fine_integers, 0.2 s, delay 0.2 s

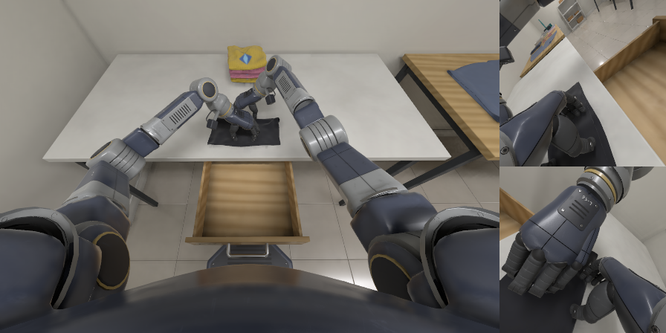R 637 20 819, -1 1 -100, 0 100 1, 52, tips 15 13 124, 21 80 125, 4 81 125, -12 81 121, -27 83 109. L 532 22 820, 0 -1 -100, -1 100 -1, 52, tips 15 -14 124, 21 -80 125, 4 -81 126, -12 -81 121, -28 -83 109. Base. Head 0 60. Camera 101 0 1346, 50 0 -87, 0 -100 0
63718,1956,81945,-14,-31338,-81,5190,1498,1341,12435,2065,7970,12547,391,8093,12496,-1231,8074,12149,-2711,8309,10908,53230,2176,81999,-87,31407,-178,5156,1518,-1395,12447,2068,-8043,12543,397,-8059,12553,-1240,-8088,12130,-2783,-8270,10938,0,0,0,-15,10483

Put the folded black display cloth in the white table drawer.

63730,1914,81750,-15,-31337,-85,5169,1508,1307,12437,2068,7914,12547,388,8128,12495,-1234,8096,12146,-2722,8311,10906,53276,2208,81640,-79,31406,-179,5160,1531,-1361,12449,2064,-8064,12544,398,-8094,12554,-1243,-8068,12128,-2775,-8311,10871,-10,3,-1,-3,10463
